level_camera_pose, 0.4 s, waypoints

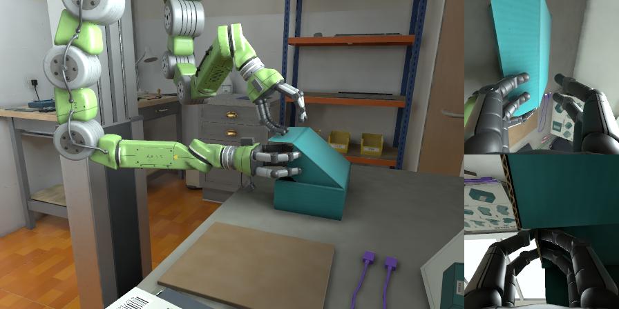R 151 216 725, 91 -7 -40, 40 -5 91, 0, tips 19 -11 144, 18 2 139, -18 6 142, -18 -8 142. L 148 141 806, 60 76 -24, 71 -65 -29, 39, tips 18 28 146, 18 -27 147, -18 -27 147, -18 27 147. Base. Camera 1189, 0 27 96, 100 -1 0
R538554431591493460540495591000t500500500i500500500m500500500r500500500 L537535451560576476571435471039t500500500i500500500m500500500r500500500 B500500500

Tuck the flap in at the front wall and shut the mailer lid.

R538555431591493460540496592000t501506498i499479485m500494499r500527480 L537536451560576475570435470039
